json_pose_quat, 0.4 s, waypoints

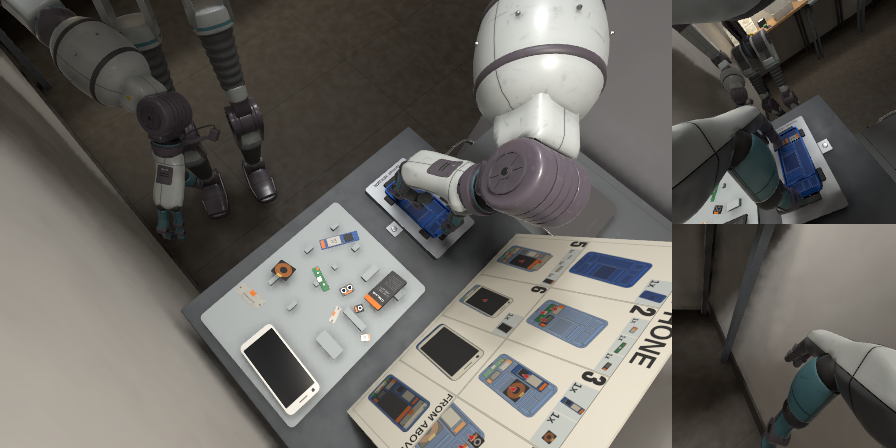R 337 -122 573, 0 1 -100, 82 -57 0, 119, tips 21 -14 152, 30 130 154, 6 130 154. L 644 297 884, 10 4 -99, 90 42 11, 54, tips 21 -7 153, 21 -109 155, 9 -54 92. Base. Camera 832 25 1482, -33 19 -93, 38 92 5
{"right": {"position": [0.337, -0.122, 0.573], "rotation": [0.003, -0.885, -0.465, -0.002], "gripper": 0.119, "thumb": [0.021, -0.014, 0.152], "index": [0.030, 0.130, 0.154], "middle": [0.006, 0.130, 0.154]}, "left": {"position": [0.644, 0.297, 0.884], "rotation": [0.030, 0.537, 0.842, 0.045], "gripper": 0.054, "thumb": [0.021, -0.007, 0.153], "index": [0.021, -0.109, 0.155], "middle": [0.009, -0.054, 0.092]}, "base": [0.000, 0.000, 0.000]}

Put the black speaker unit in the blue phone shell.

{"right": {"position": [0.337, -0.121, 0.573], "middle": [0.006, 0.130, 0.155]}, "left": {"position": [0.643, 0.300, 0.884], "rotation": [0.031, 0.538, 0.841, 0.050], "thumb": [0.022, -0.008, 0.153], "index": [0.022, -0.110, 0.155]}, "base": [0.000, 0.000, 0.001]}
